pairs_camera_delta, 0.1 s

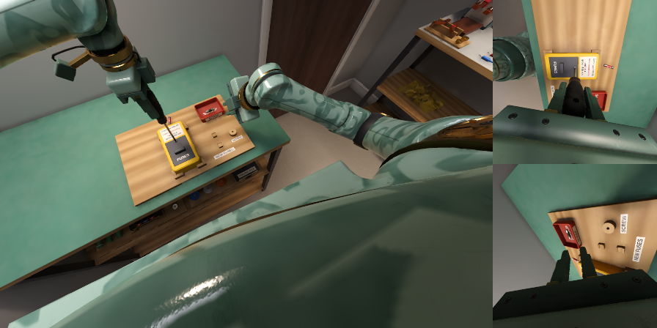R -57 -182 532, -52 -8 85, 30 91 27, 20. L -238 -143 418, 0 41 91, -27 -88 40, 32. Camera 536, 0 -41 -91

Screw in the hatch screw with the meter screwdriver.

R: position x=+0 y=+0 z=+0 | L: position x=+0 y=+2 z=+2 rotation rx=+0.0 ry=+11.5 rz=+25.1 grip=-9
